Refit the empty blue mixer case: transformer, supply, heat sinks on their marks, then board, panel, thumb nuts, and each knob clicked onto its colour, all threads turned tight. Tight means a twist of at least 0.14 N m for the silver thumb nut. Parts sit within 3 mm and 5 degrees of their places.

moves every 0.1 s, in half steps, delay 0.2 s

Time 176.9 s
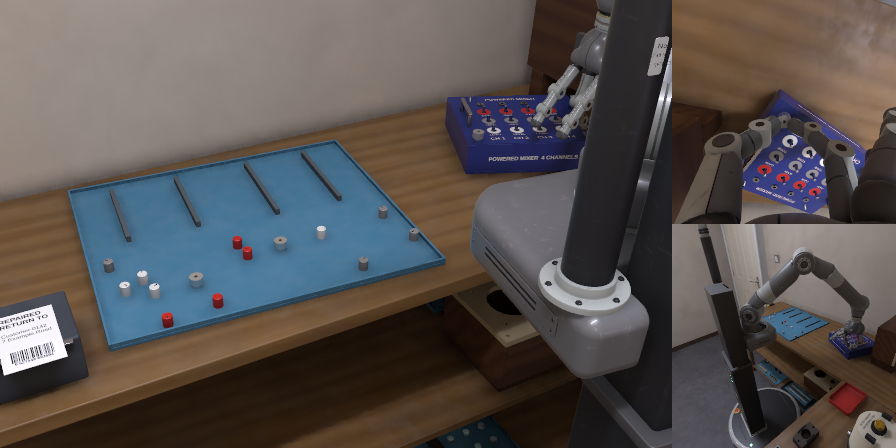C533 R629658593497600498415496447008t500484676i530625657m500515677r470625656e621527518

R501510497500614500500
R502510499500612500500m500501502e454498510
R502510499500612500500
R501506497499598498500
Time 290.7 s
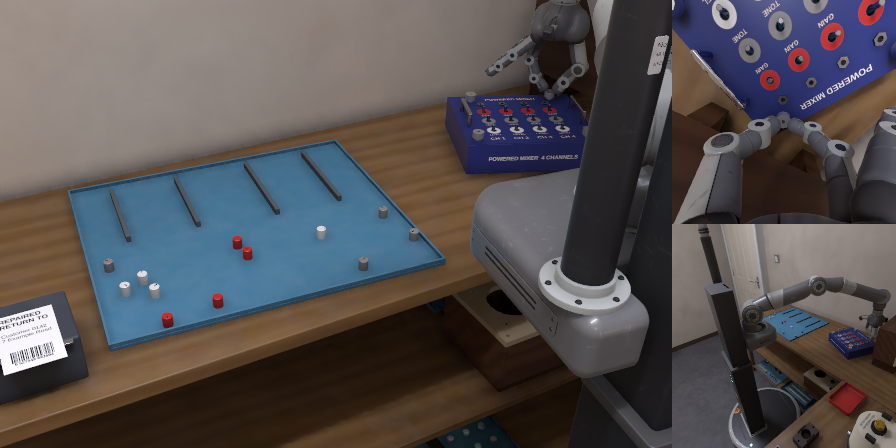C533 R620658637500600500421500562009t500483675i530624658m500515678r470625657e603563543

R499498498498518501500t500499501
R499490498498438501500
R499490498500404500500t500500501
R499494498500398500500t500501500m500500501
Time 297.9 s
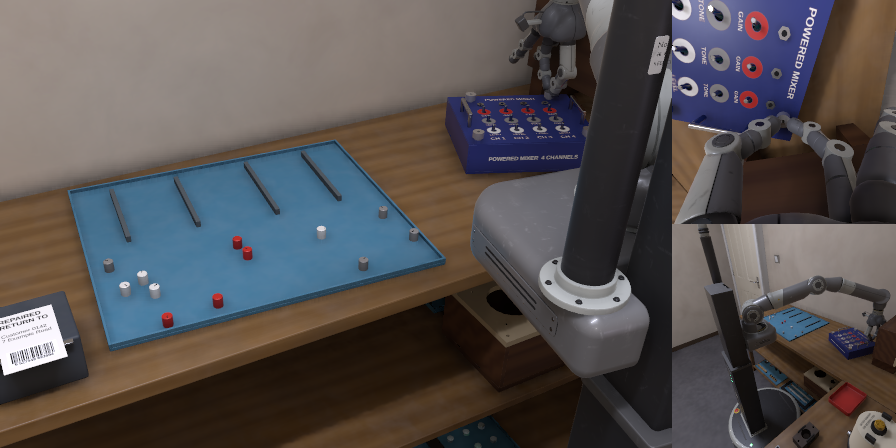C533 R620658637500600500476500597008t500483676i530624658m500514678r470625657e600564543

R499490498500398500500
R500494500500398500500
R500498500500398500500m500499499
R500500500500398500500
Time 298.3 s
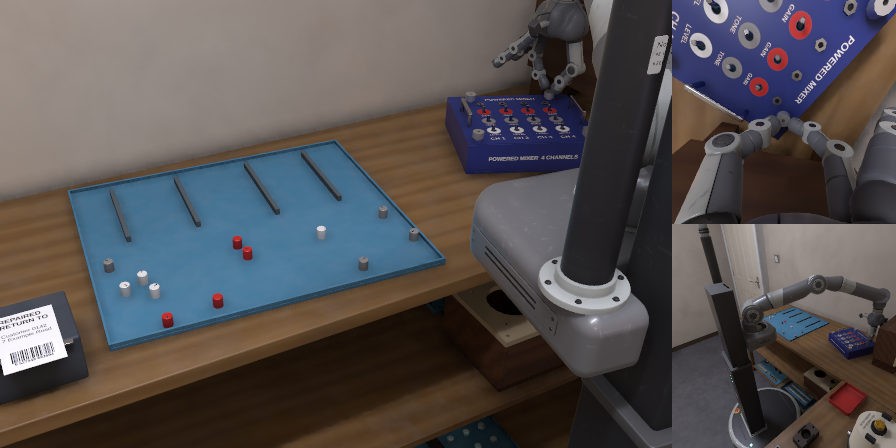C533 R620657636500600500431500572009t500483676i530624658m500515679r470625657e602562542

R500500500500398500500
R499500498500398500500
R500502500500398500500
R500508500500398500500
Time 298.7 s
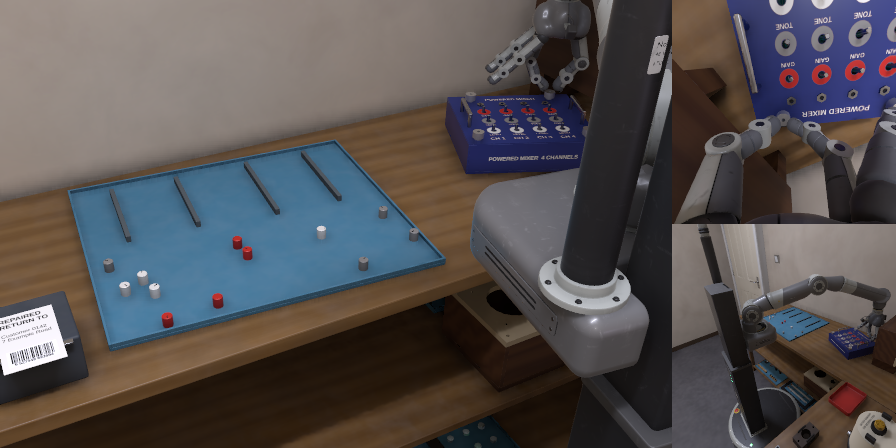C533 R620656636500600500400500501007t500483676i530624658m500514678r470625657e605561542

R502514499500414500500
R500512500500486500500
R500510500499564498500
R500510500499600498500m500501501
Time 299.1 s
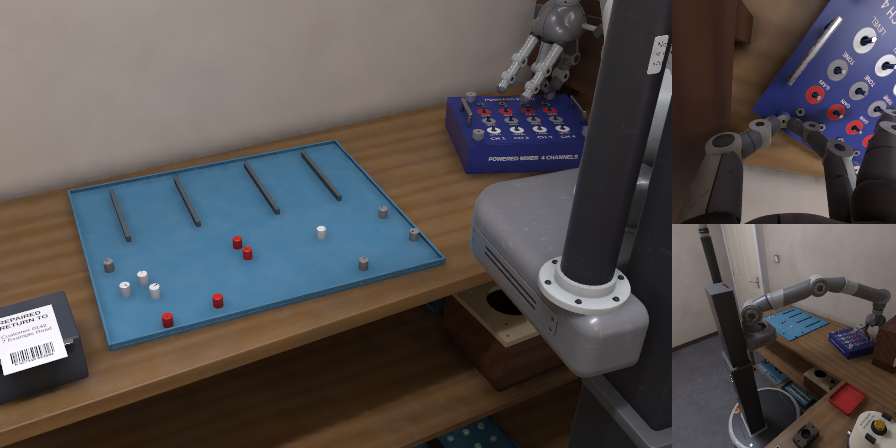C533 R620658636500600500426500433007t500483676i530624658m500514678r470625657e609562542

R500510500500606500500
R500510500500606500500
R500510500498606501500
R500510500498604501500m500501501
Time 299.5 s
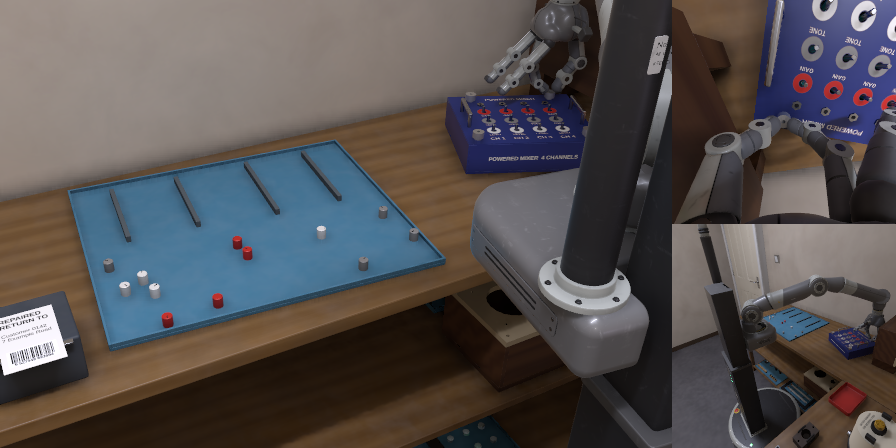C533 R620658636500600500401500487007t500483676i530624658m500514677r470625657e606562542

R500510500500604500500
R500508500500606500500
R500508500500606500500
R500506500500590500500m500502502
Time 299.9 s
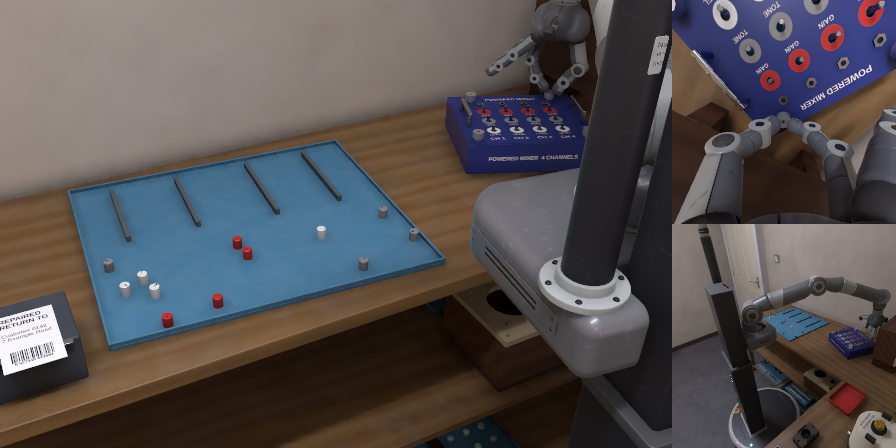C533 R620658636500600500421500562007t500483676i530624658m500514677r470625657e603563543

R499498498500516500500
R499490498498440501500e502498499
R500490500500406500500
R497496499500398500500m500499499
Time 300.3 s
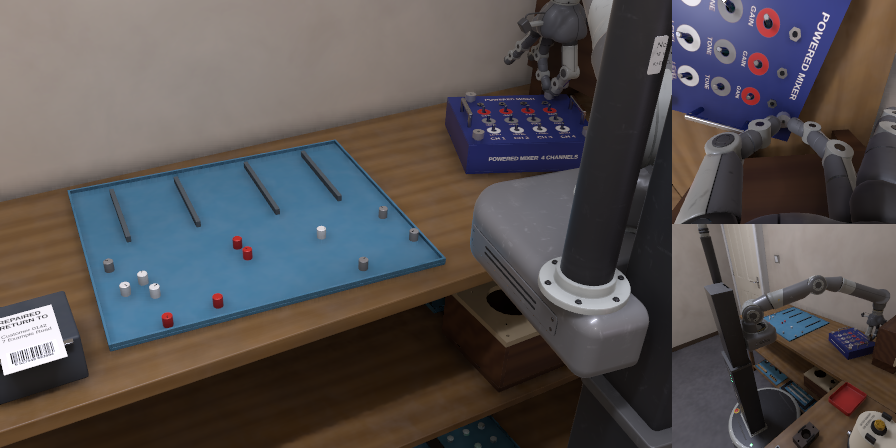C533 R620658636500600500461500592009t500483676i530624658m500515679r470625657e601563543

R499498498500396500500
R500500500500398500500
R500500500500398500500
R500500500500398500500
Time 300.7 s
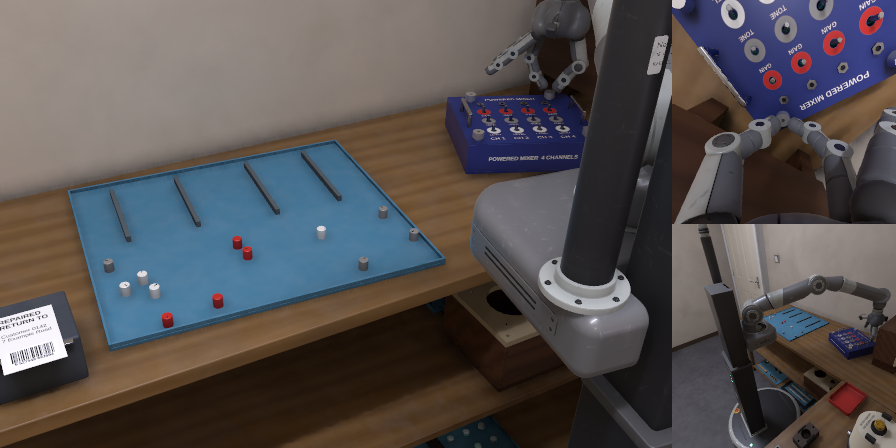C533 R620656636500600500408500540008t500483676i530624658m500515679r470625657e603562542

R502502499500398500500
R500508500500398500500
R500514500500412500500
R500512500500488500500
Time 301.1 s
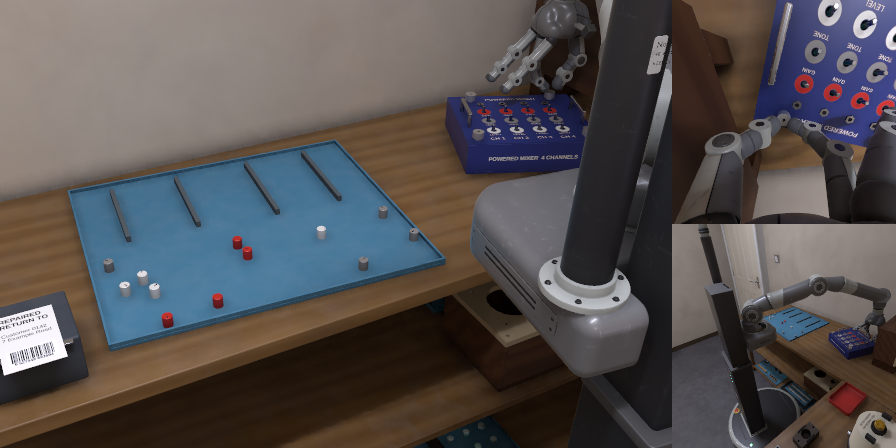C533 R620657636500600500407500462008t500483676i530624658m500515678r470625657e607562542

R500510500500566500500
R500510500500598500500
R500508500500604500500m500499500
R499508498499606498500
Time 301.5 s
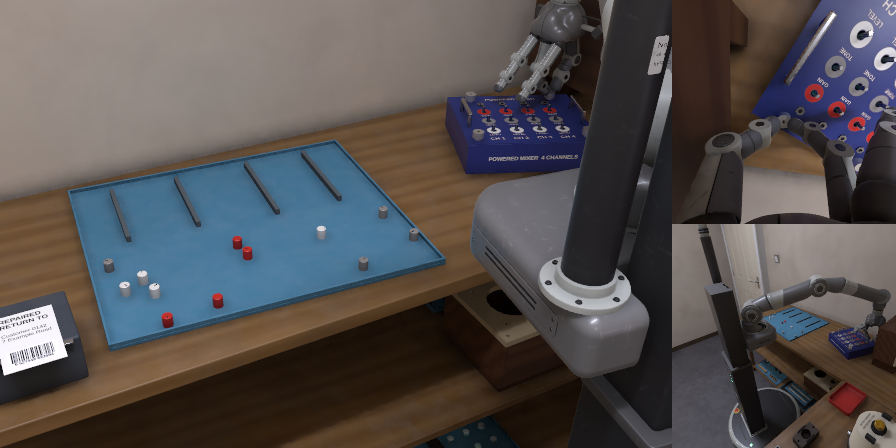C533 R620658636500600500413500450008t500483676i530624658m500515678r470625657e608563542

R499508498497606499500
R500508500498604501500
R500508500500606500500
R499508498500606500500
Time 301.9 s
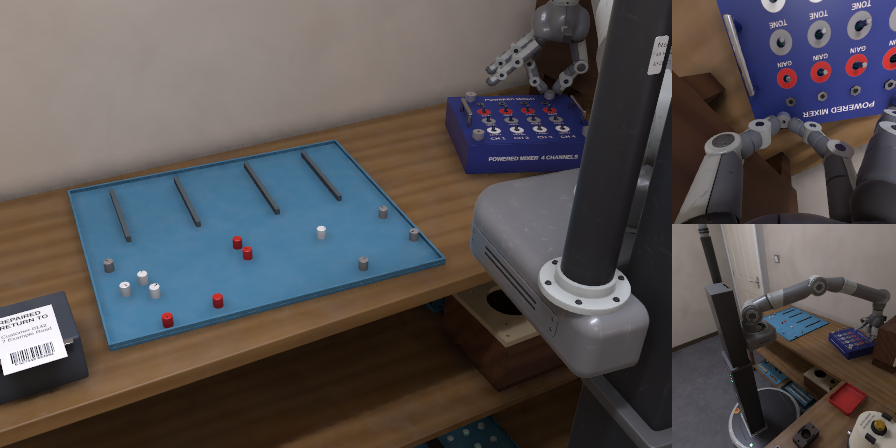C533 R620658636500600500404500527009t500483676i530624658m500515678r470625657e604563542

R499506498500604500500
R499504498500590500500m500498499
R499498498500518500500
R497490499498440501500
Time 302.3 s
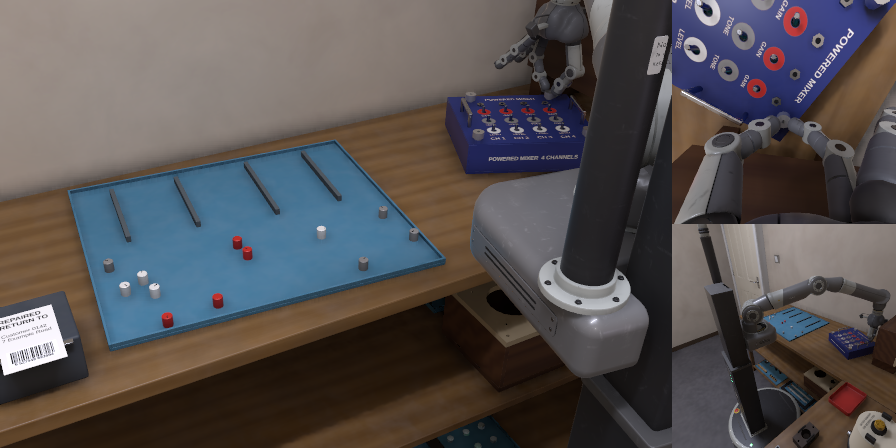C533 R620658636500600500451500587009t500483676i530624658m500515678r470625657e601564543

R499490498498404501500
R500494500501398502500
R500498500501398502500m500501501
R500500500500398500500
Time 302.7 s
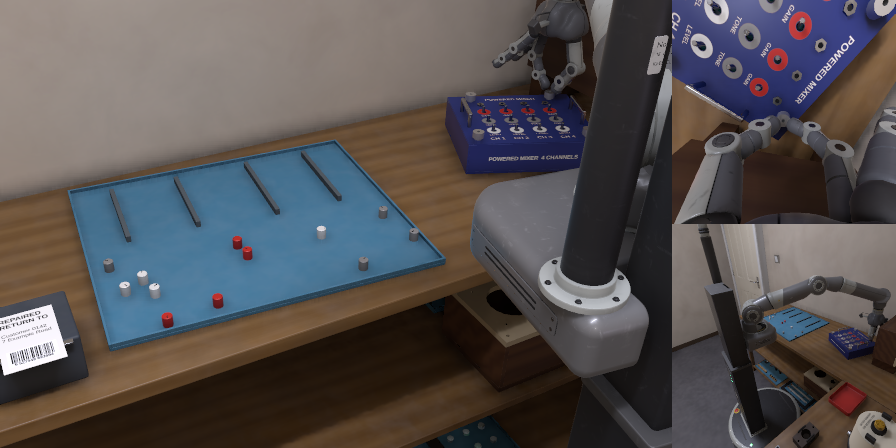C533 R620657636500600500431500572007t500483676i530624658m500514677r470625657e603563543

R500500500500398500500
R500500500500398500500
R499502498500398500500
R499510498500398500500
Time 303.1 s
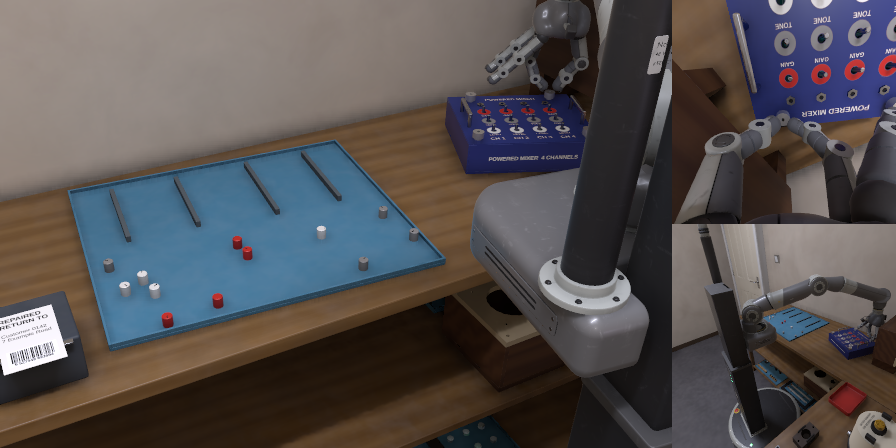C533 R620657636500600500400500501008t500483676i530624658m500515678r470625657e606562542

R500514500500412500500e504506499
R500512500500486500500
R500510500500564500500
R500510500500598500500
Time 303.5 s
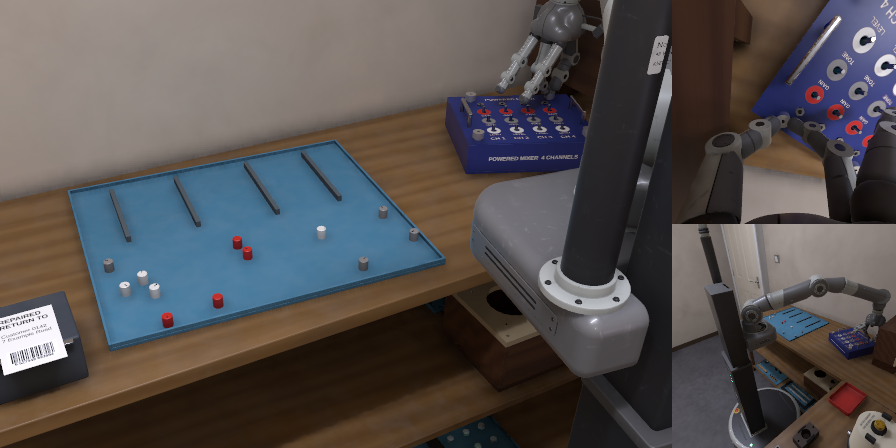C533 R620658636500600500426500432008t500484676i530624658m500515678r470625657e609562542

R500508500500606500500t500499500m500499499
R500508500498606501500
R499508498498606501500
R501508497500606500500
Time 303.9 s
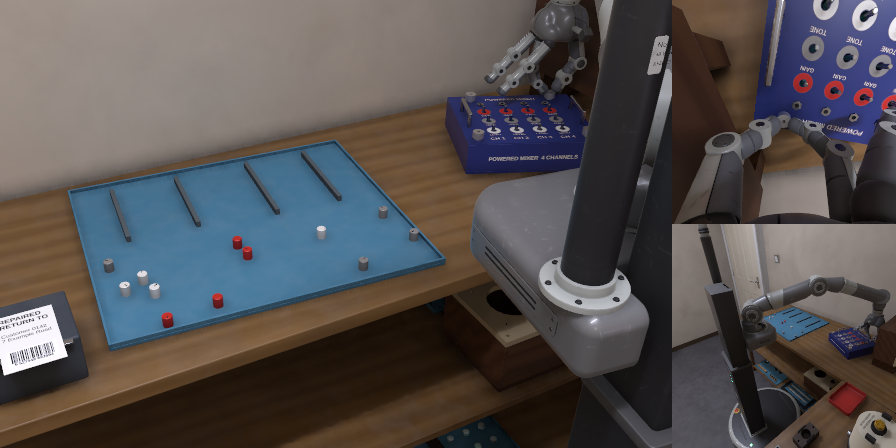C533 R620658636500600501401500487008t500484676i530624658m500515678r470625657e606562542

R499508498500606500500m500498500
R499506498498606501500t500499501
R500506500498604501500
R499504498500590500500
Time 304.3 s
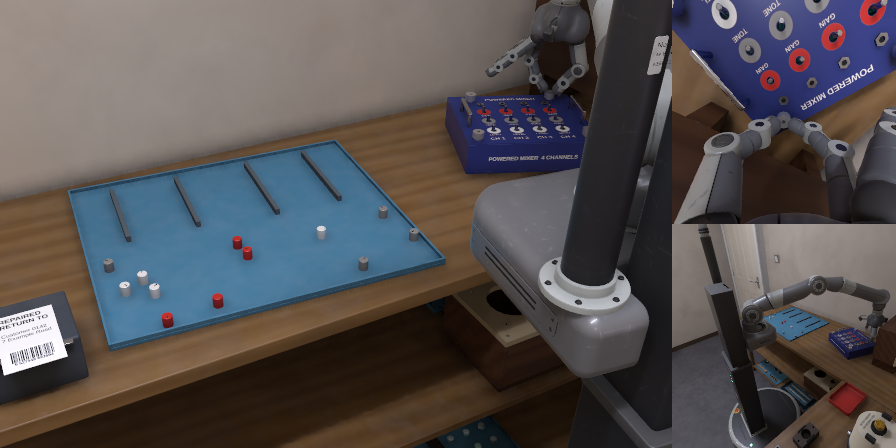C533 R620658636500600501422500562009t500483675i530624658m500515678r470625657e603563543

R499496498500518500500
R499490498500440500500
R500490500500404500500
R500494500500396500500t500501500
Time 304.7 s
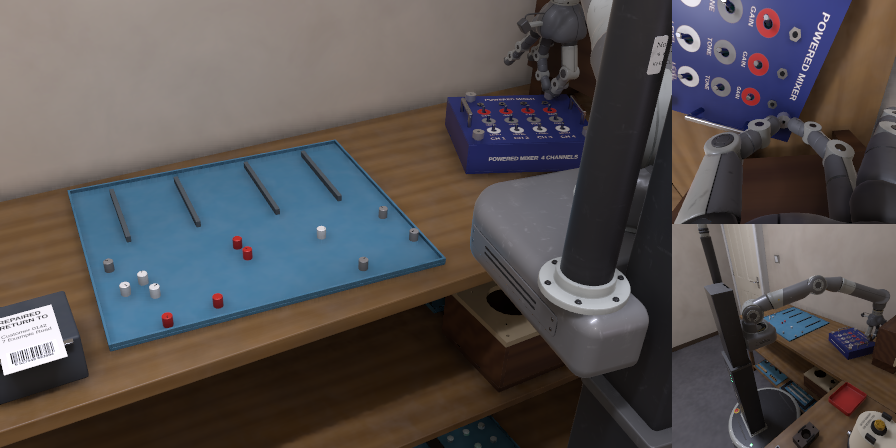C533 R620658636500600500461500592009t500482676i530624658m500515678r470625657e601563543

R498498501500398500500m500501500
R500500500500398500500
R500498500500398500500
R500498500500398500500
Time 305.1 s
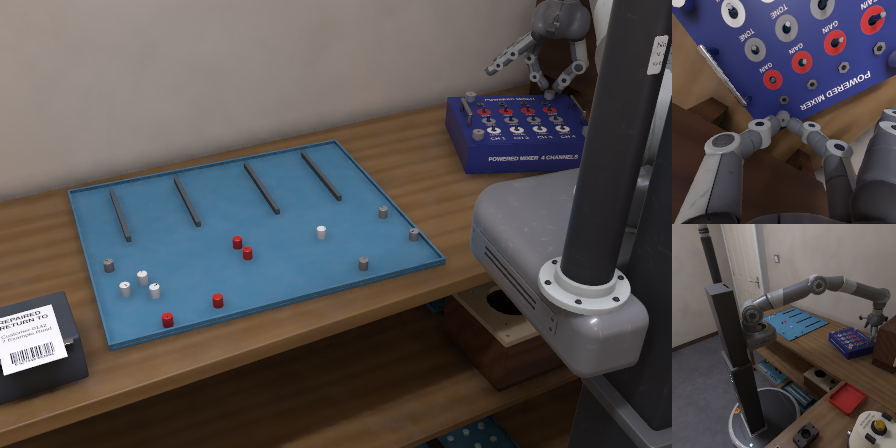C533 R620657636500600500408500540008t500483676i530624658m500514678r470625657e604562542

R500502500500398500500
R499510498500398500500
R502516499500414500500
R500512500500488500500
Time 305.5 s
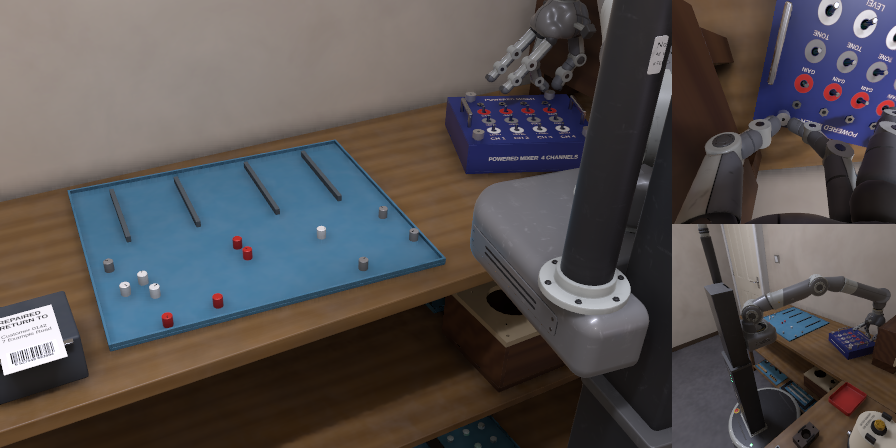C533 R620657636500600500408500462008t500483676i530624658m500515678r470625657e608562542

R500510500500564500500
R500510500498598501500m500499500
R499508498498606501500
R499508498498606501500t500499500e476506504
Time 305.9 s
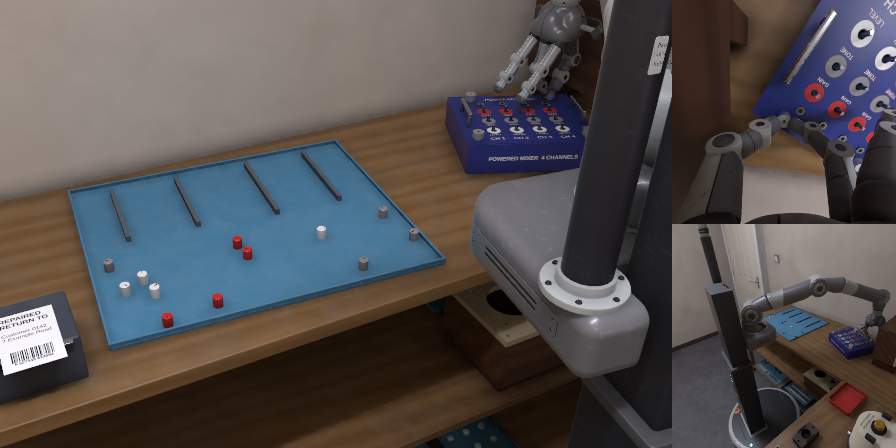C533 R620658636500600501413500450008t500484676i530624658m500515678r470625657e608562542

R499508498498606501500
R499508498499606498500
R499508498499606498500
R499508498500604500500m500498500
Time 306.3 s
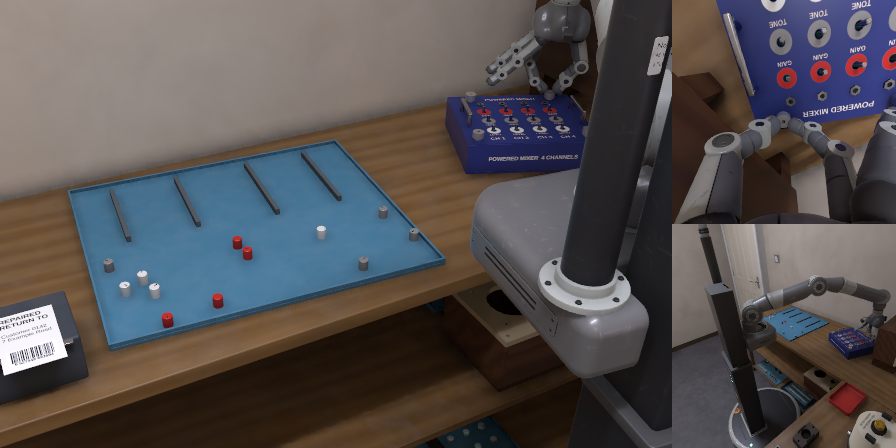C533 R620658637500600500404500527009t500483676i530624658m500515678r470625657e604563542

R499506498501604502500
R499506498498598501500
R500506500498562501500
hold
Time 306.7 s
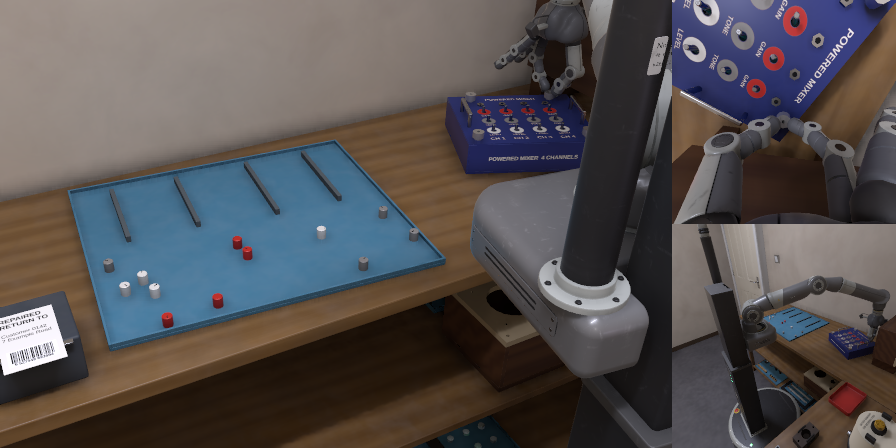C533 R620658636500600501452500587009t500483676i530624658m500515678r470625657e601563543

hold
Rt500501500
R499504498500494500500
R499498498500458500500
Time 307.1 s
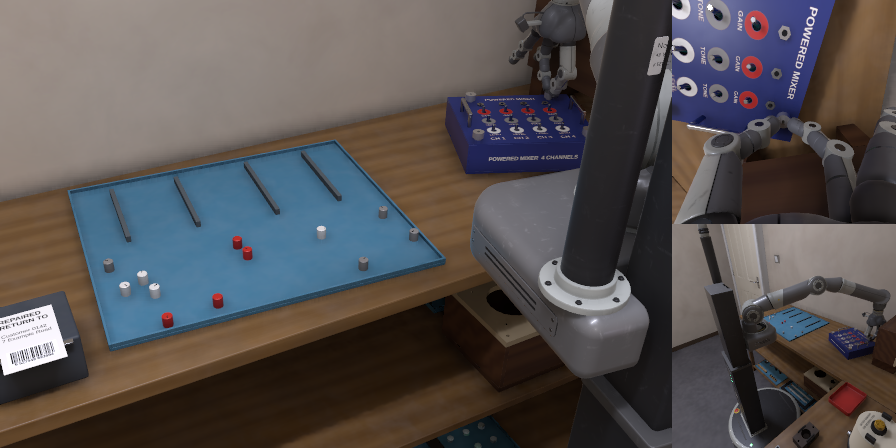C533 R620658637500600500476500597009t500483676i530624658m500515678r470625657e600565543

R499492498500418500500
R499492498500402500500t500501500
R500494500500398500500
R498498501500398500500m500501500
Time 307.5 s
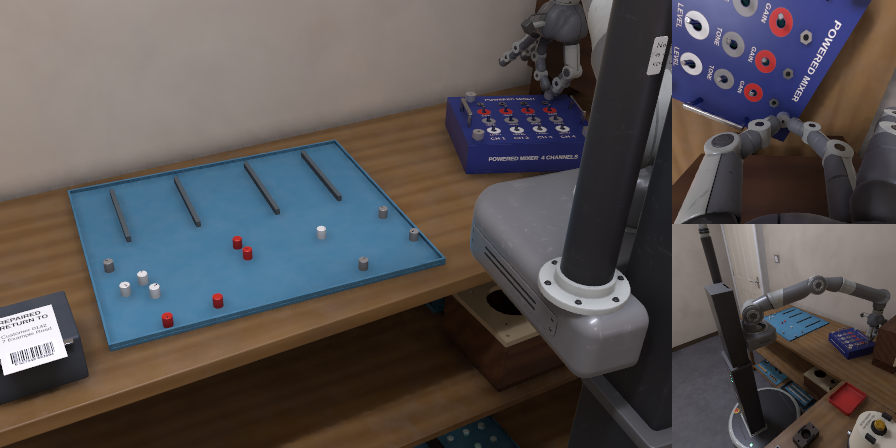C533 R620658636500600500446500584008t500483676i530624658m500514678r470625657e601563543

R500500500500398500500
R501500497500398500500
R500498500500398500500
R500502500500398500500
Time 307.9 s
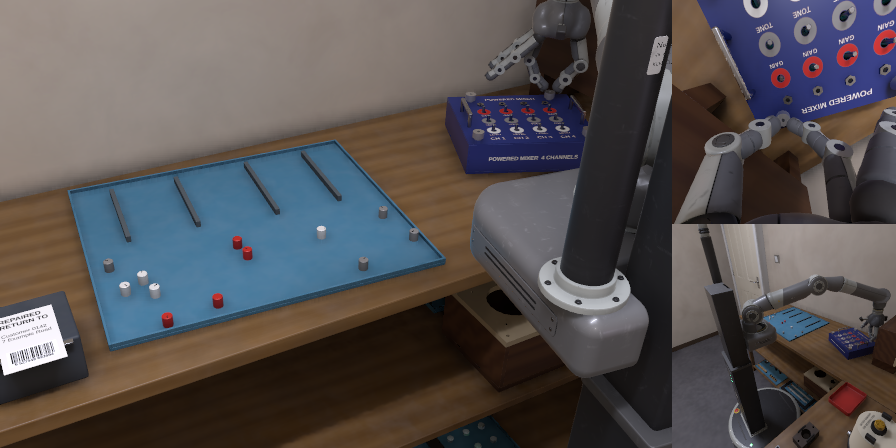C533 R620657636500600500402500520007t500484676i530624658m500514678r470625657e605562542

R500510500500400500500
R502514499500414500500
R500512500500486500500
R500512500500564500500
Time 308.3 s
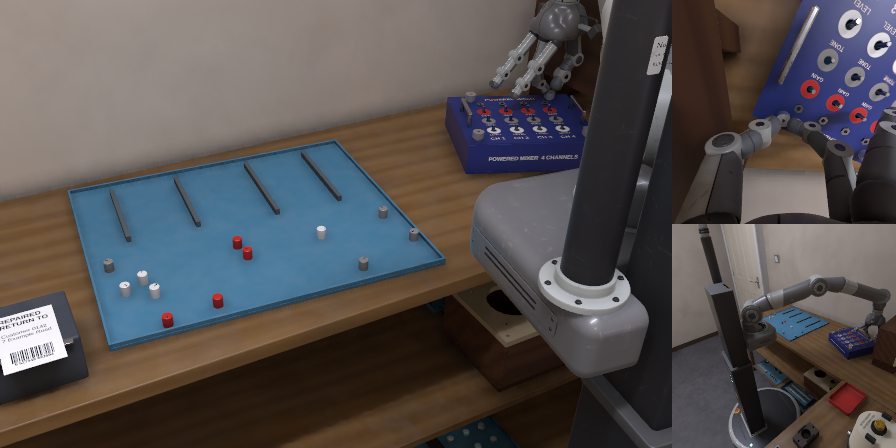C533 R620658636500600500417500445008t500484676i530624658m500515678r470625657e608562542

R500512500500598500500
R500512500498606501500t500499500
R500512500498606501500
R499510498497606499500
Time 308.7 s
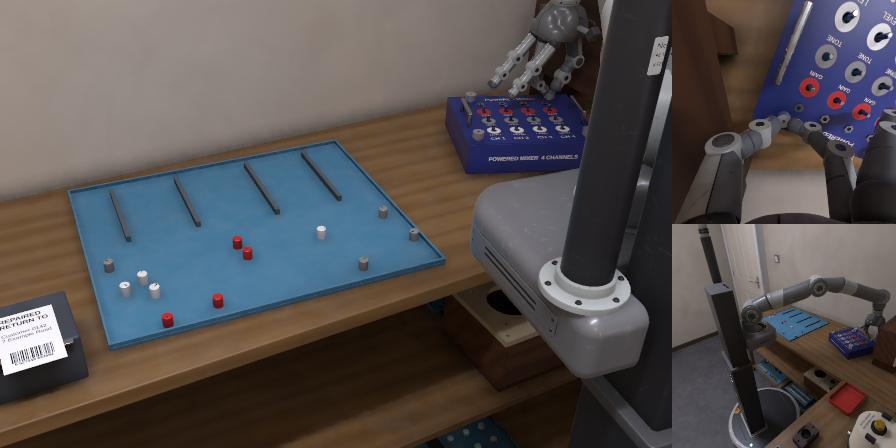C533 R620658636500600501405500468008t500484676i530624658m500515678r470625657e607562542

R499510498499606498500
R499510498500606500500
R499508498500604500500
R499508498498604501500t500500501e479508502
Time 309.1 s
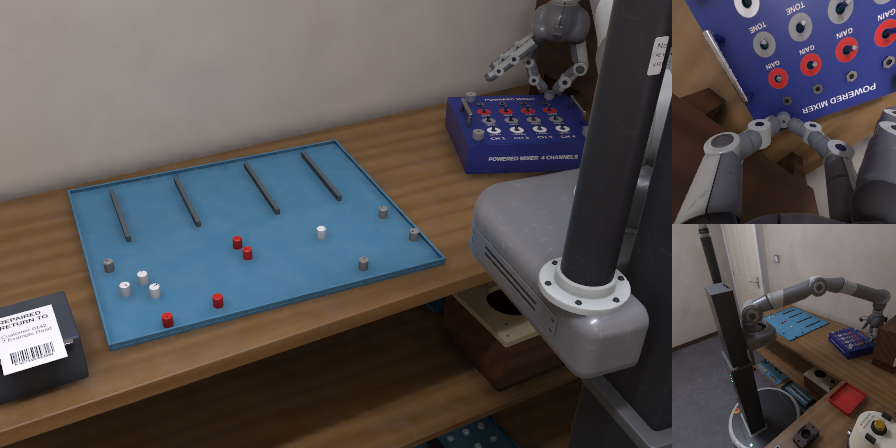C533 R620658637500600500411500545009t500483675i530624658m500515678r470625657e604563543

R499506498498590501500m500499500e482508502
R499498498500518500500
R499492498500440500500
R499492498500404500500m500498500
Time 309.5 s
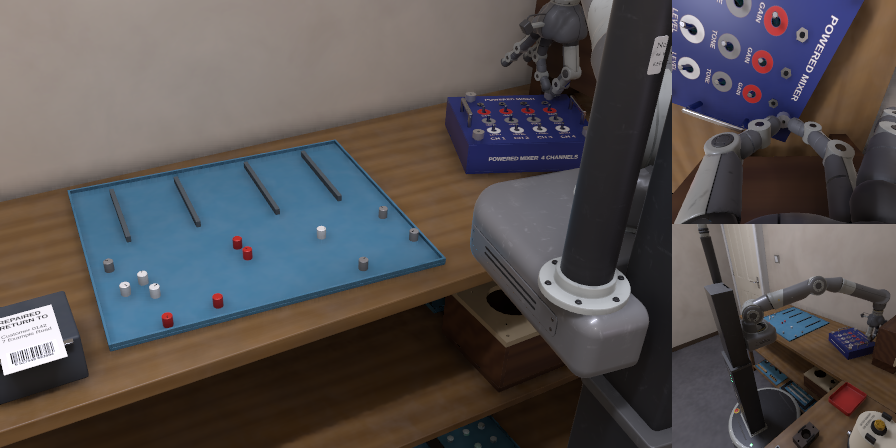C533 R620658636500600500465500594009t500483676i530624658m500515678r470625657e600564543

R500494500500398500500m500499500
R500498500500398500500
R500500500500398500500m500501500
R500500500500398500500
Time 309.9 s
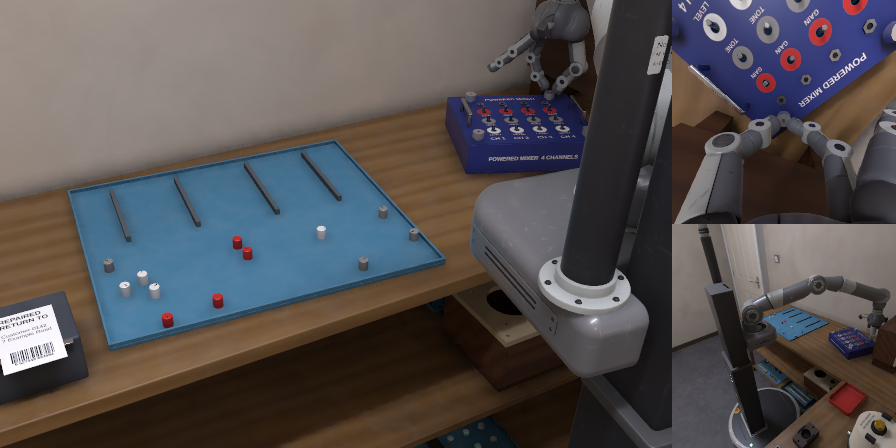C533 R620657636500600500418500557008t500483676i530624658m500514678r470625657e603562542

R500498500500398500500
R500502500500398500500
R500510500500398500500
R500514500500412500500
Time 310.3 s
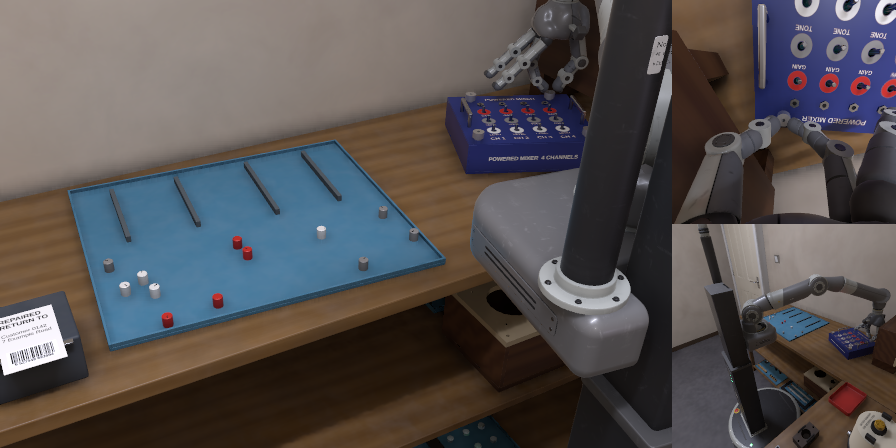C533 R620657636500600500402500481008t500483676i530624658m500515678r470625657e607561542

R499512498498486501500
R501512497498566501500t500500499
R500512500500600500500
R500512500499606498500m500500501
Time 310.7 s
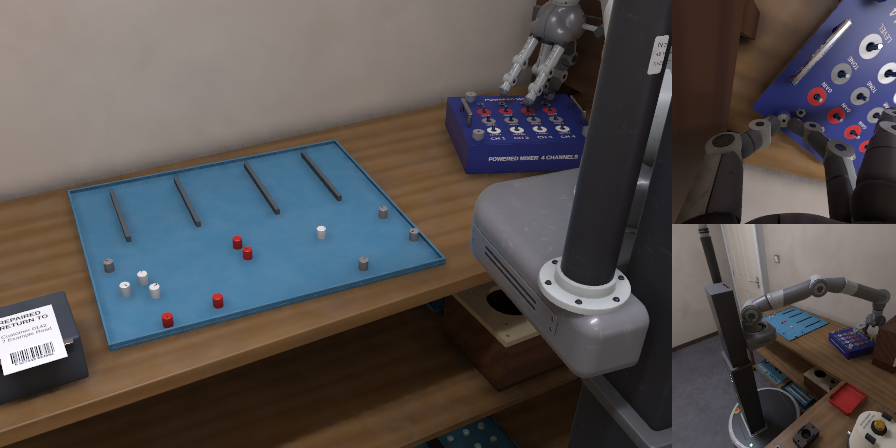C533 R620658636500600500423500436008t500483676i530624658m500514678r470625657e609563542

R501510497497606499500t500501500
R501510497498604501500
R501512497500604500500
R499512498500606500500e477506506
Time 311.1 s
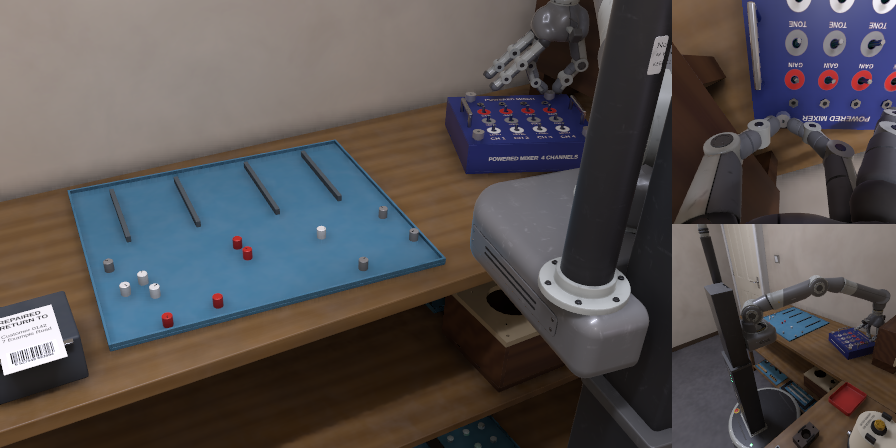C533 R620658637500600500400500507008t500482676i530624658m500514677r470625657e606563542

R499510498498606501500e477510506
R499510498498606501500t500502500
R499508498499590498500m500501501
R499500498499516498500
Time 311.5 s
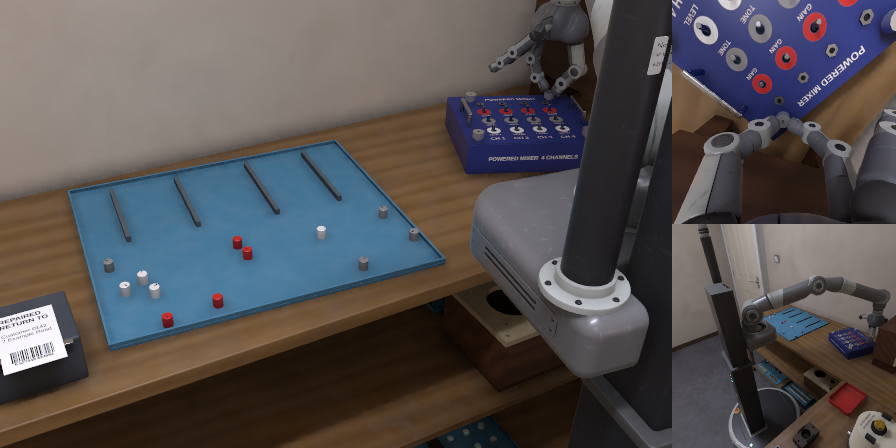C533 R620658637500600500435499576008t500483676i530624658m500514678r470625657e602564543

R499494498498440501500
R499492498498406501500m500501501
R500494500500398500500m500499500
R497498499500396500500t500499500
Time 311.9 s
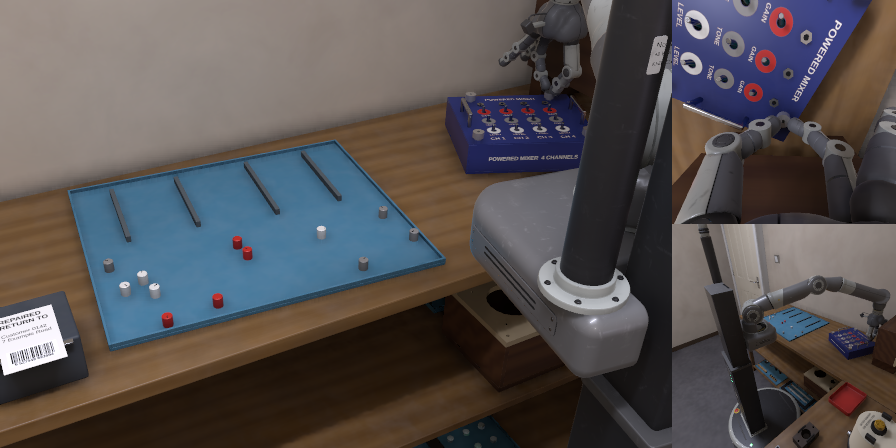C533 R620658636500600500446500584008t500484676i530624658m500515678r470625657e601563543

R499502498500398500500
R502500499500398500500
R500498500500398500500
R500502500500398500500
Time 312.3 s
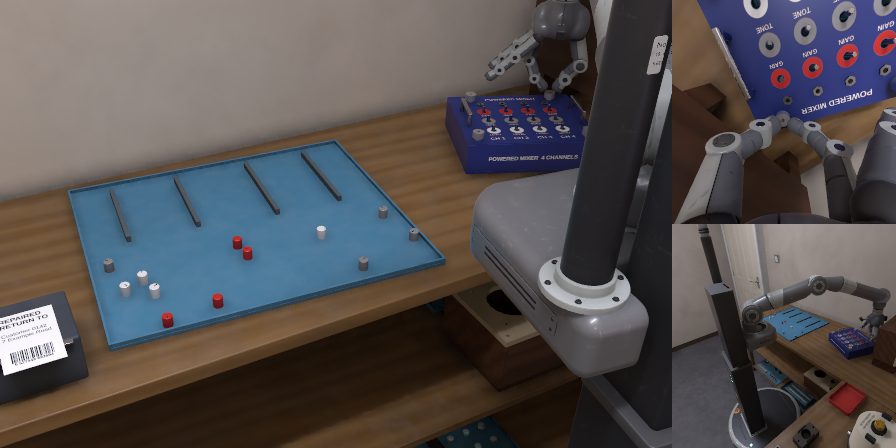C533 R620657636500600500402500521008t500484676i530624658m500515679r470625657e604562542

R500510500500398500500
R502514499500414500500
R500512500500486500500
R500510500500564500500
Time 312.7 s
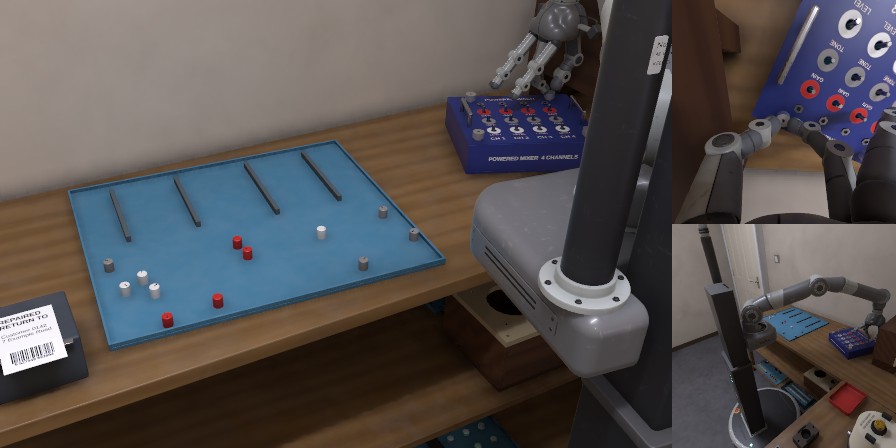C533 R620658636500600500417500445008t500483676i530624658m500515679r470625657e608562542

R500510500498598501500
R500510500498606501500m500500499
R500510500500606500500
R499510498500606500500
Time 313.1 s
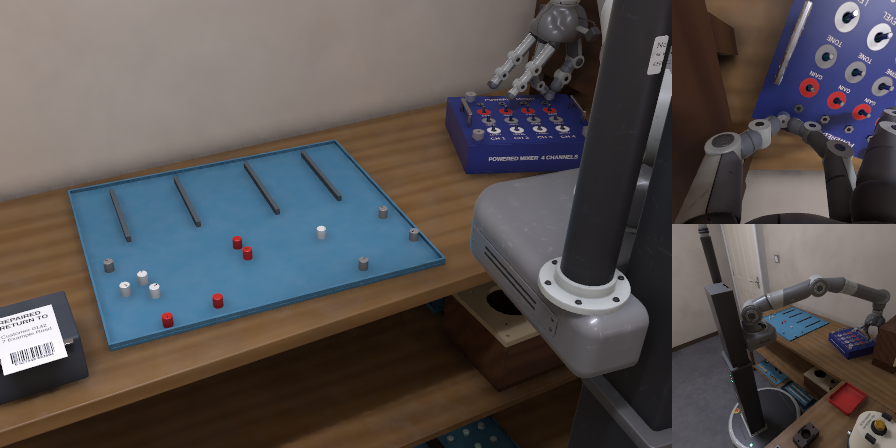C533 R620658636500600500405500468008t500483676i530624658m500515678r470625657e607563542

R499510498498606501500
R500508500498606501500
R499508498500604500500m500499501
R499508498500604500500
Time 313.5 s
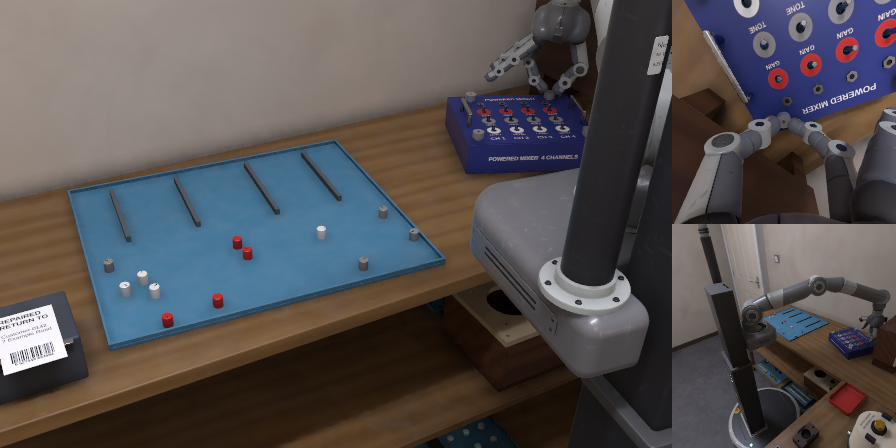C533 R620659636500600500411500546009t500483676i530624658m500515677r470625657e604563542

R500506500498590501500
R498498501498518501500m500498501
R497490499500440500500
R499490498500404500500m500499500e504490495
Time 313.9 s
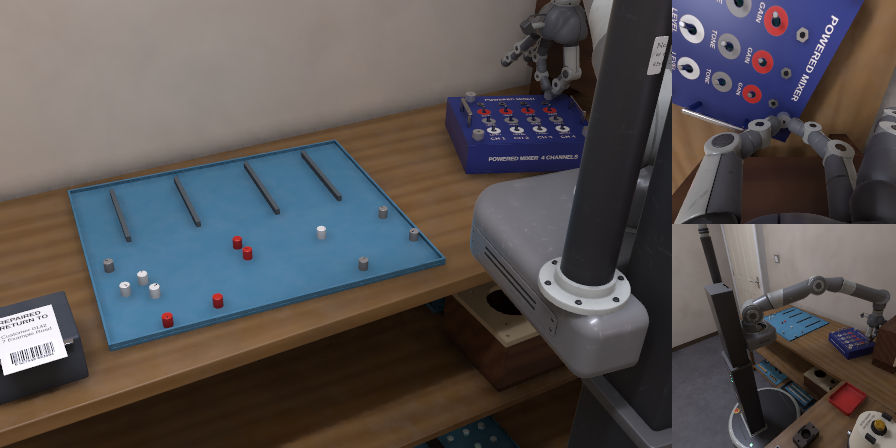C533 R620658636500600500465500594009t500483676i530624658m500515678r470625657e601564543

R499494498500398500500
R497500499500398500500m500500499
R500502500500398500500m500501500
R502500499500398500500m500501500
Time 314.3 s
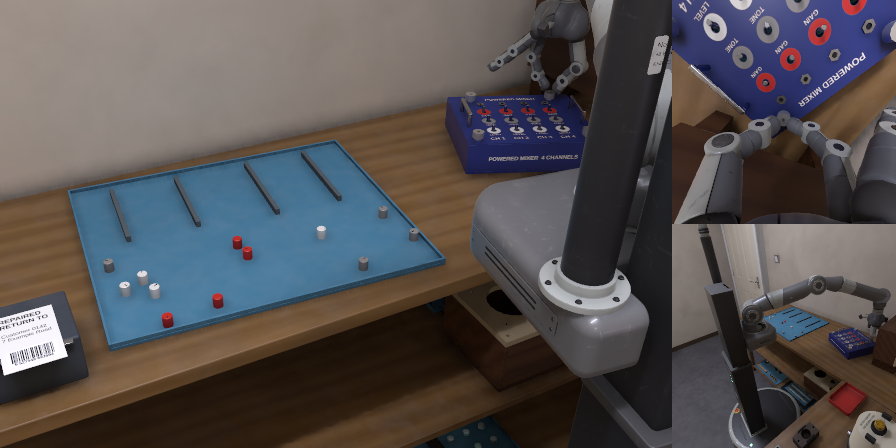C533 R620657636500600500418500557007t500483676i530624658m500514678r470625657e603562542

R500498500500398500500
R500502500500398500500
R500510500500398500500
R502516499500412500500
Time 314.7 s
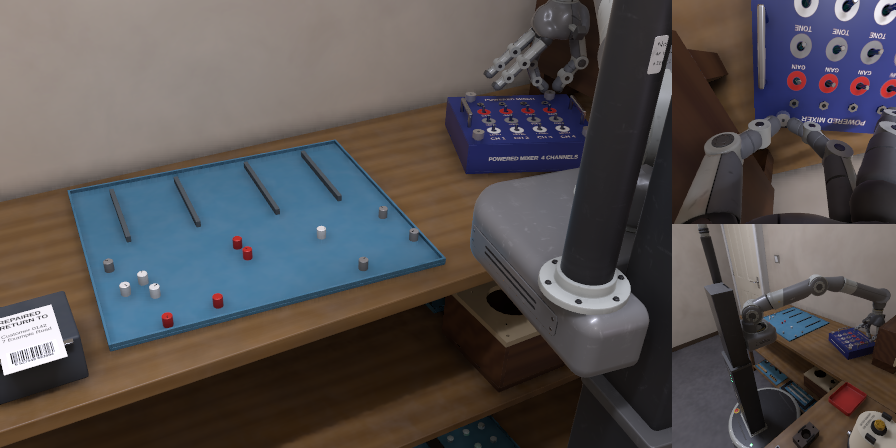C533 R620657636500600500402500481008t500483676i530624658m500514678r470625657e606562542

R500512500500486500500
R500510500500564500500
R500510500500600500500
R500510500498606501500
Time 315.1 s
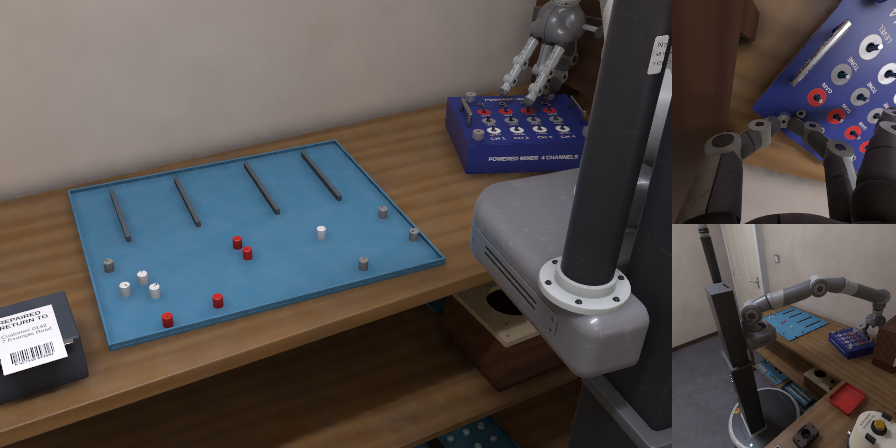C533 R620658636500600500423500436008t500483676i530624658m500515678r470625657e608563542

R500510500498606501500
R499508498499606498500
R499508498499606498500
R499508498500606500500m500499500
